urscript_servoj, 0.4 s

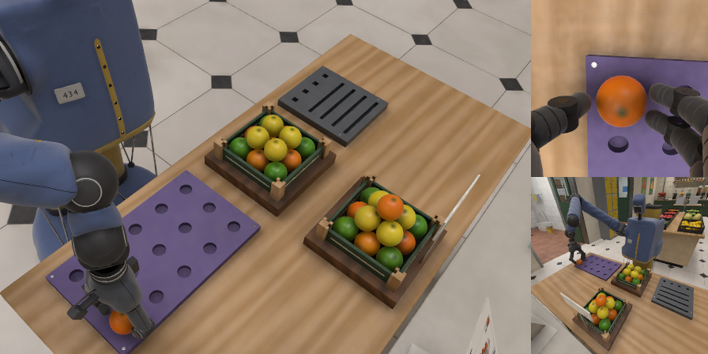R joints 138 37 -132 112 -68 30 -30, 708 -255 42, 1 -1 -100, -99 -12 0, 57, tips 0 -40 176, 15 40 178, -15 39 178. Torso joints 390. Base. Camera 1122 -370 945, -43 47 -77, 67 74 8
servoj([2.4099, 0.6419, -2.2982, 1.9539, -1.1920, 0.5219, -0.5263])
rq_move(159)
set_thumb([0.000, -0.040, 0.176])
set_index([0.015, 0.040, 0.178])
set_middle([-0.015, 0.039, 0.178])
set_torso([0.390])
set_base([0.000, 0.000, 0.0000])

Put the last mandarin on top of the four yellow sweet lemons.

servoj([2.3698, 0.6631, -2.2583, 1.9610, -1.2184, 0.4896, -0.5252])
rq_move(158)
set_base([0.000, 0.000, 0.0002])
